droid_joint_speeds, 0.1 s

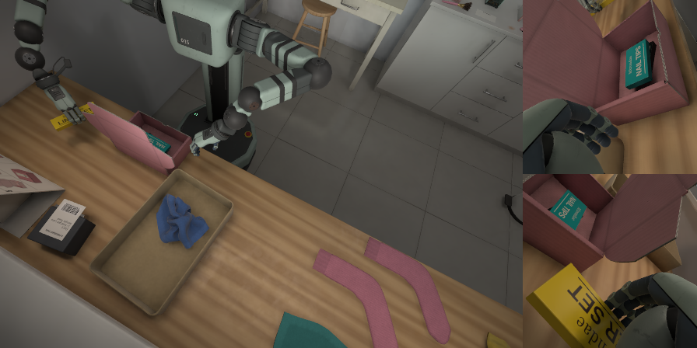R joints 137 46 17 97 9 -34 -90, 514 -274 852, 0 0 -100, 48 88 0, 43, tips 13 10 104, 18 65 105, 3 65 105, -11 65 102. L joints 117 63 65 115 46 -15 -92, 459 200 867, 0 0 -100, -49 87 -1, 44, tips 12 -11 104, 18 -67 105, 3 -67 105, -10 -68 102. Torso joints 623. Base. Camera 881 473 1664, -45 -7 -89, -35 93 11

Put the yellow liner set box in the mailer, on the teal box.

[0.65, 0.32, -0.26, 0.96, 0.32, 0.93, 0.49, 0.66, 0.000, 0.000, 0.000, 0.000, 0.000, 0.000, 0.000, 0.000, 0.000, 0.000, 0.000, 0.000, 0.00, -0.01, 0.00, -0.01, 0.00, 0.00, 0.00, 0.45, 0.000, 0.000, 0.000, 0.000, 0.000, 0.000, 0.000, 0.000, 0.000, 0.000, 0.000, 0.000, 0.000, 0.000, 0.000, 0.00]
